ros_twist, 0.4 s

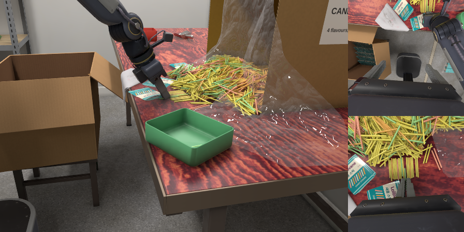R 694 -33 15, 49 8 -87, 17 -98 0, 3. L 482 88 312, 0 0 -100, 0 -100 0, 110. Camera 510 -852 327, 23 88 -41, 97 -24 3

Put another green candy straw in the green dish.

right_twist: {linear: {x: -0.002, y: -0.001, z: 0.041}, angular: {x: 0.00, y: 0.00, z: 0.00}}
right_gripper: {position: 0.005}
left_twist: {linear: {x: 0.000, y: 0.000, z: 0.000}, angular: {x: 0.00, y: 0.00, z: 0.00}}
left_gripper: {position: 0.110}
